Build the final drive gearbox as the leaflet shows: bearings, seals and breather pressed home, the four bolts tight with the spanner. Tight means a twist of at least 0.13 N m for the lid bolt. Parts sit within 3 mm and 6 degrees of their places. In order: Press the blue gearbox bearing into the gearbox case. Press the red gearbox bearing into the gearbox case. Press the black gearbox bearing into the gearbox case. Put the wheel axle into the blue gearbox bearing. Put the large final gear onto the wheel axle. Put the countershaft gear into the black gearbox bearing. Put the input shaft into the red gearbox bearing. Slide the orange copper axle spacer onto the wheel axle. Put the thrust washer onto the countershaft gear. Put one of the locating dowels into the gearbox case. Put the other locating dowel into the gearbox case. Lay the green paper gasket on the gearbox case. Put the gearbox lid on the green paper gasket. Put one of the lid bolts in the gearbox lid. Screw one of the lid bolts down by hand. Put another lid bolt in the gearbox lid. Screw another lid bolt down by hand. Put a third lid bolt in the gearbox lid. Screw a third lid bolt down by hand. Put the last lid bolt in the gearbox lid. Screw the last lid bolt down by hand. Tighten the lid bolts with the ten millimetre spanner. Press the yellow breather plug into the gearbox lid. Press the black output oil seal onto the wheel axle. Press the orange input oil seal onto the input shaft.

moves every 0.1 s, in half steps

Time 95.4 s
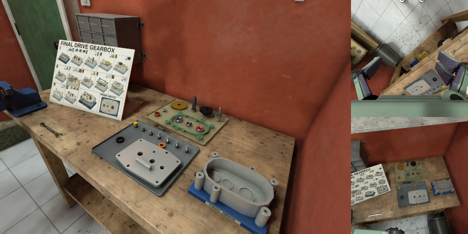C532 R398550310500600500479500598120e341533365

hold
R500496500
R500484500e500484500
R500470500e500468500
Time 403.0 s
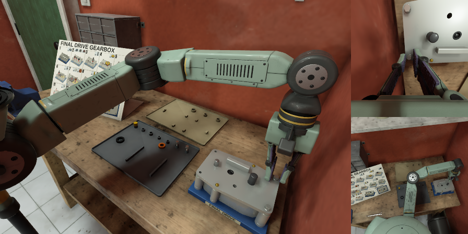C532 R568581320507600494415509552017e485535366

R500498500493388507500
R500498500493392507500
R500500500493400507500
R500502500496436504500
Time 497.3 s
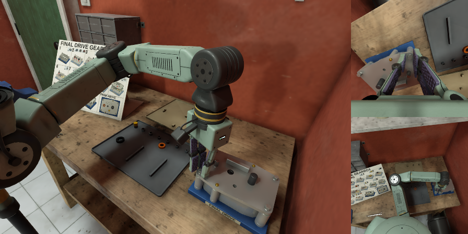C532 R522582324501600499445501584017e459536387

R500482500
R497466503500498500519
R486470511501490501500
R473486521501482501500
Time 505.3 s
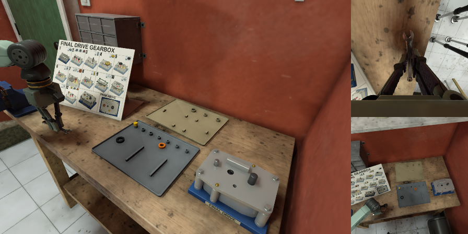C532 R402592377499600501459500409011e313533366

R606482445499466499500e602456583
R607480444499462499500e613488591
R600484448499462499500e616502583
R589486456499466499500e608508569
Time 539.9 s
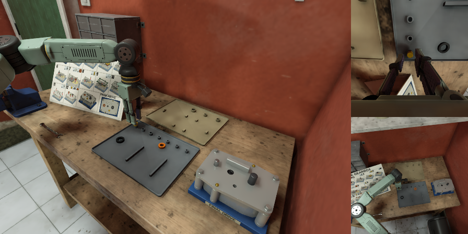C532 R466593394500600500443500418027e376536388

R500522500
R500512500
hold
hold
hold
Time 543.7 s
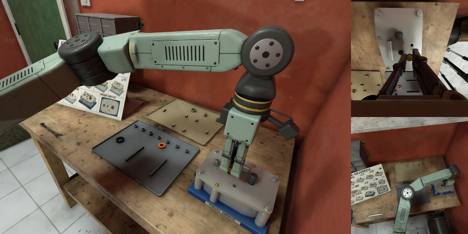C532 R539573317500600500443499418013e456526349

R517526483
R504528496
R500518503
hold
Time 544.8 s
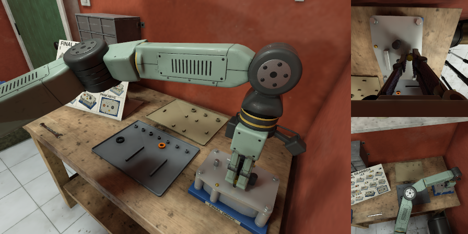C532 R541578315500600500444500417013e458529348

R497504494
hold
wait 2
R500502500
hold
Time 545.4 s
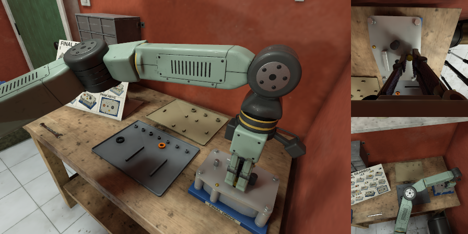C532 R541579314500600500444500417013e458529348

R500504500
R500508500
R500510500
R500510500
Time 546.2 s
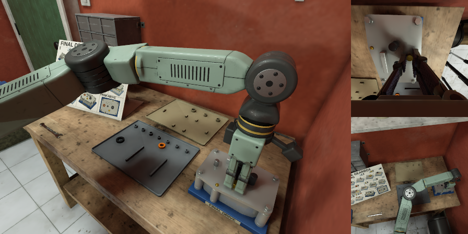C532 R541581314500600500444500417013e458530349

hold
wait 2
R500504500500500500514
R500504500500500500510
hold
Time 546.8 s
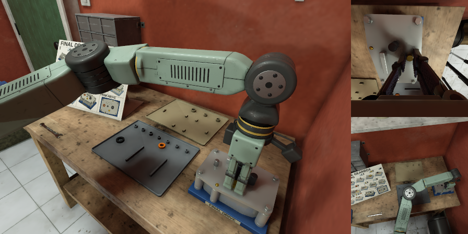C532 R541582315500600500444500417020e458530349

hold
hold
hold
R500480500
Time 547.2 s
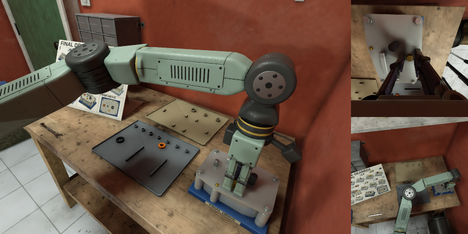C532 R541581315500600500444500417024e458530349

R497462503500500500517
R478460515
R456472532
R433488548
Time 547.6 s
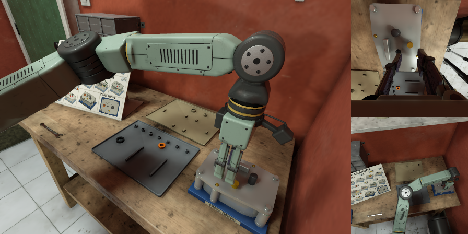C532 R534574319501600500444501417041e453526353

R415502559499502501500
R407512565
R403516566
R403518566e412522573
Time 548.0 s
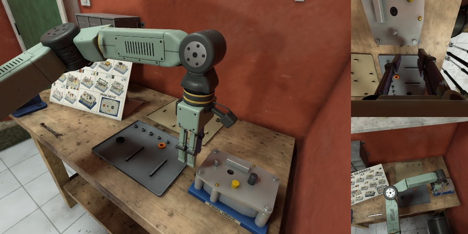C532 R514577333501600500443501418041e435524369

R405520566500500503500e412534568
R408524566e408528558
R407524565500502503500
R404522565
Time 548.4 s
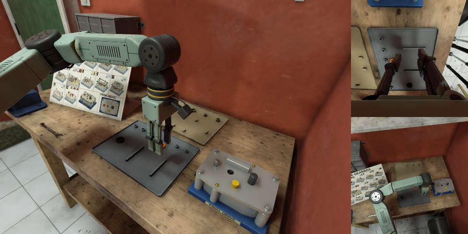C532 R493581347500600500443501418041e414530382

R404520567
R408516566
R407514568e388506513
R408512566e388504505
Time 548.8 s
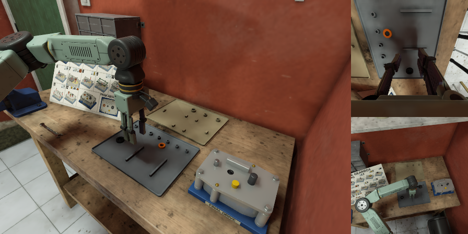C532 R472585361500600500443500418041e389532388

R411514563e397512499
R427520551
R444526540
R466530525
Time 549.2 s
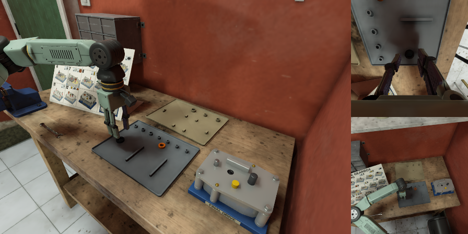C532 R457590371500600500443500418041e370536387

R486528511
R497516503
R500504500
hold
hold
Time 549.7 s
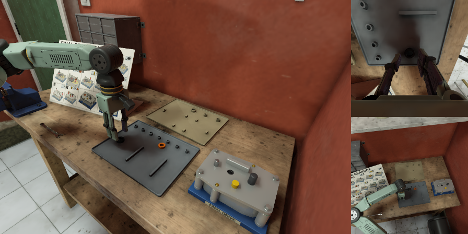C532 R456592372499600500443500418041e368538387

hold
R500514500
R499528499500500497500
R501530499
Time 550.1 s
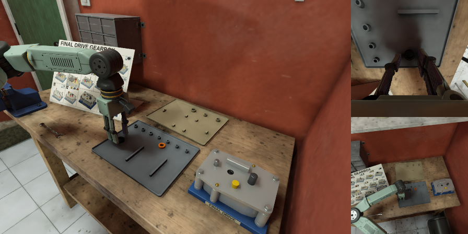C532 R456596372500600500443500418041e367540387

R500524500
R500512500
hold
hold
R500500500500500500478
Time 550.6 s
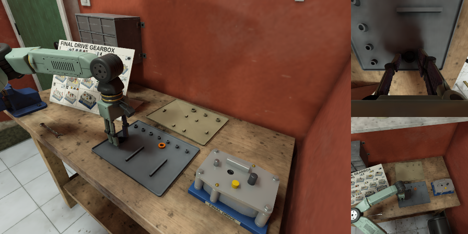C532 R456599372501600500443500418041e367541388

hold
hold
hold
hold
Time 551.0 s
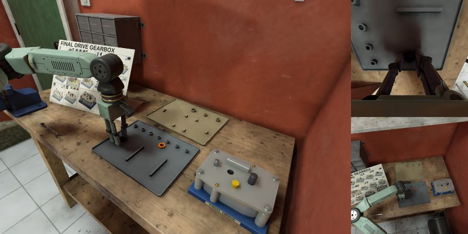C532 R456599372500600500443500418028e367541388

hold
hold
hold
R500480500
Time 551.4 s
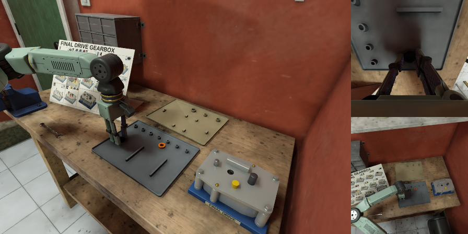C532 R456599372500600500443500418028e367541388

R501460499
R511452492500502500500
R527458482
R557468467500506500500
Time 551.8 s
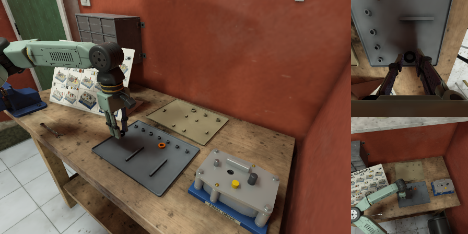C532 R459590370501600500442500419028e370536387

R582474452501510501500
R592480445501510501500
R594484442500510500500
R596486441499510499500
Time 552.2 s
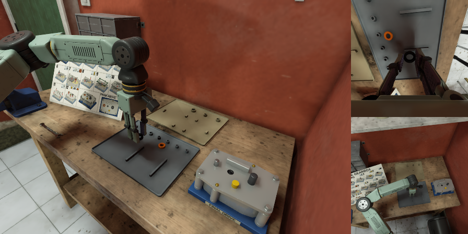C532 R479585359499600500436500423028e394531387

R597484442500508497500
R597480442500508497500
R596478441500508497500
R597476442501508499500
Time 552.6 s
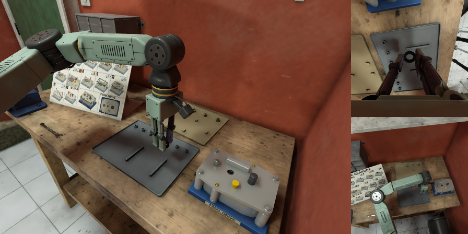C532 R500580346500600500431500427028e418529381

R596476444500508500500
R597474442499508499500
R599476444500508497500
R597476445501508499500
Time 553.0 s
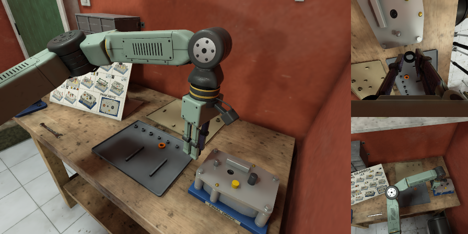C532 R522575334499600500427499432028e440528367

R597476445501510499500
R594480448501510496500
R591486451501510496500
R580494456500508497500
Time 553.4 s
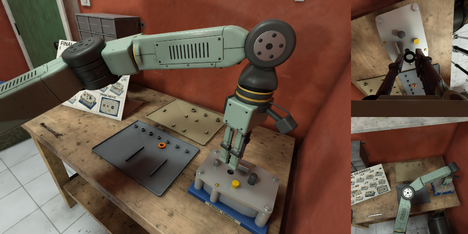C532 R542570322499600500422499437028e458528347

R564506466501506499500
R539516482501504499500
R517522495
R504516501
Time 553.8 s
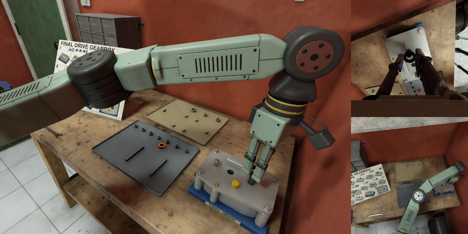C532 R552572317499600500420499440028e466532335

hold
hold
hold
hold
R501500501
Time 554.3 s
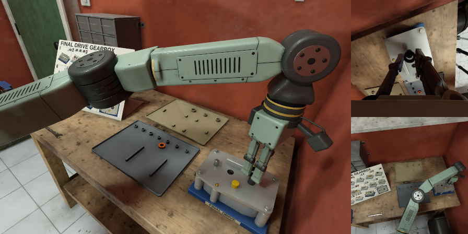C532 R552573317500600500420500440028e466532335

R503502503
R501506501
R500510500
R499510501
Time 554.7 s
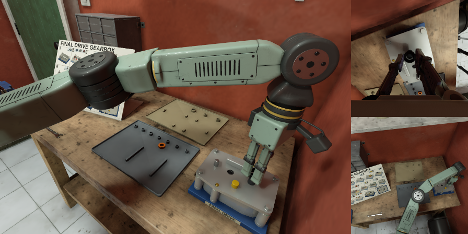C532 R552575317500600500420500440028e466532335

R499510501
R501510501
R501512501
R500512500
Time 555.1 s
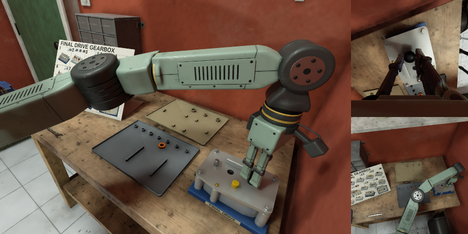C532 R552577317500600500420500440028e466533336

R500510500
R500510500
R500512500
R500512500
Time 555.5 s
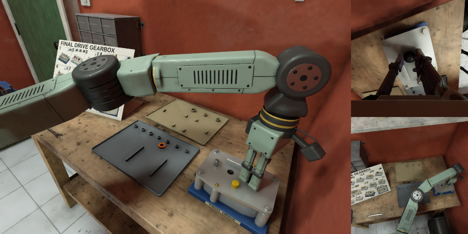C532 R552580317500600500420500440028e466535337

R500510500
R500510500
R500512500
R500510500
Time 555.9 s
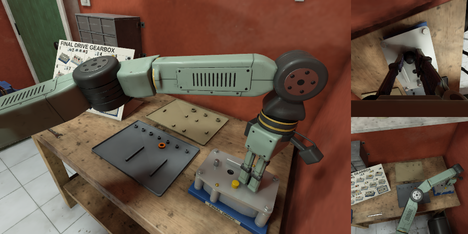C532 R552581317500600500420500440028e466535338

hold
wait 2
R501506501
R501504501500500500514
R501504501500500500508
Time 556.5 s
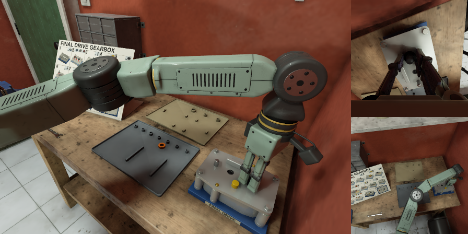C532 R552581317500600500420500440032e466535338

hold
hold
hold
hold
R500478500
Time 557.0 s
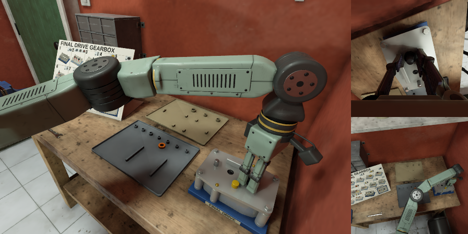C532 R552582317500600500420500440036e466535338

R497458503500502500500
R486456511500506500500
R473468524500510500500
R447486546500516500500
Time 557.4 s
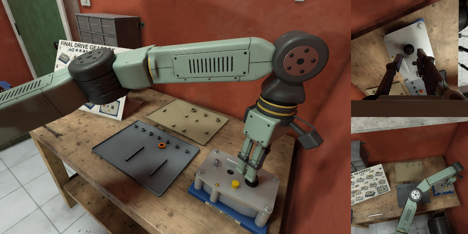C532 R549573320500600500418500443036e463531341

R424504562500524500500
R414514572499528501500
R411520575499530501500
R411528575499530501500
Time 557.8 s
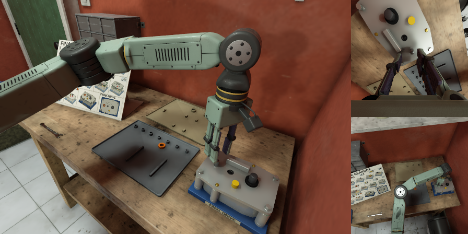C532 R531576334501600500408501461036e446530363

R408534577499530501500
R412532576500532503500
R414532578500534503500
R414528578499534501500
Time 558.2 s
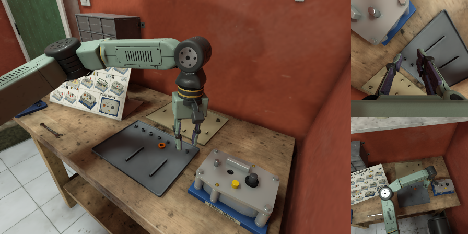C532 R511583351501600501401501484036e426534379

R418526573499534501500
R429528565501530501500
R447532548501522501500
R470530529499514501500
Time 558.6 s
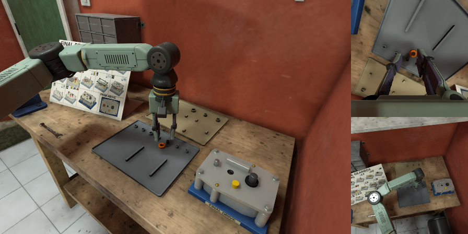C532 R496589365501600501400501506036e409539387

R487528512
R496518504501502501500
hold
hold
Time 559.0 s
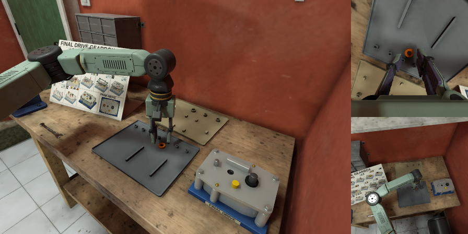C532 R494593366500600500400500509036e407541388

hold
hold
R500514497499500501500
R500526497
R500528497
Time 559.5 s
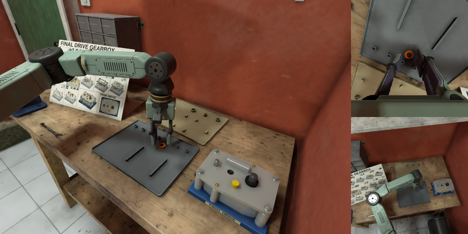C532 R494595366499600500400499509036e407543388

R500522497
R500512500
hold
hold
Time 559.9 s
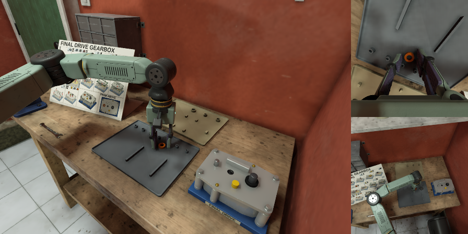C532 R494598366500600500400500509036e407544388

R500500500
R500500500500500500478
hold
hold
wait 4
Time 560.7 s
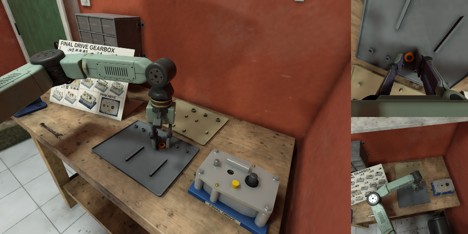C532 R494599366500600500400500509026e407544388

hold
hold
hold
hold
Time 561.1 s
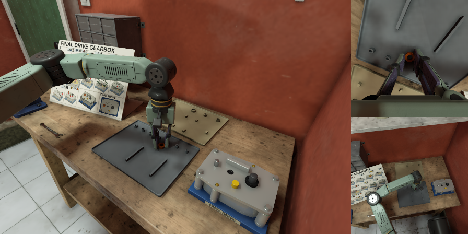C532 R494598366500600500400500509022e407544388

hold
R500480500
R501460499
R509450492
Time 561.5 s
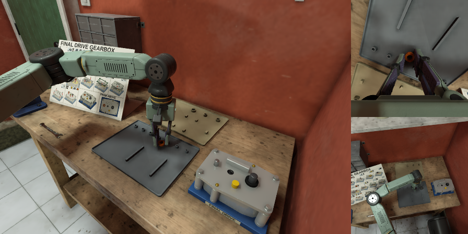C532 R494594366500600500400500509022e407542388

R522452479500504500500
R545460460500508500500
R563468439500512500500
R575472431500514500500
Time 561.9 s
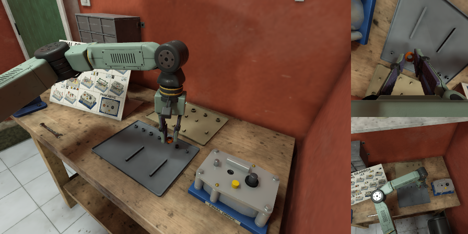C532 R503585357499600500401499515022e418537383

R578470428501514499500
R576468429500516497500
R575464431500516497500
R569462436500514497500
